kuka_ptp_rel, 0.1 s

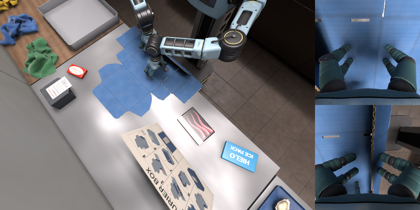R joints 99 22 -108 96 -76 77 70, 427 -44 855, -12 0 -99, -99 0 12, 41, tips 18 -29 113, 19 28 112, -19 29 113, -19 -28 113. L joints 89 25 -100 84 -89 80 59, 511 89 837, 0 0 -100, 100 1 0, 76, tips 18 46 131, 19 -45 131, -19 -45 131, -19 47 131. Torso joints 628. Base. Camera 790 436 1577, -19 -24 -95, -74 67 -2

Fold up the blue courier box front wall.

R: PTP_REL {A1 2.00, A2 1.76, A3 -0.18, A4 5.03, A5 -1.84, A6 -1.01, A7 3.43}
R: GRIP(40.2)
L: PTP_REL {A1 0.02, A2 0.02, A3 0.00, A4 0.06, A5 -0.01, A6 0.00, A7 0.04}
L: GRIP(75.2)
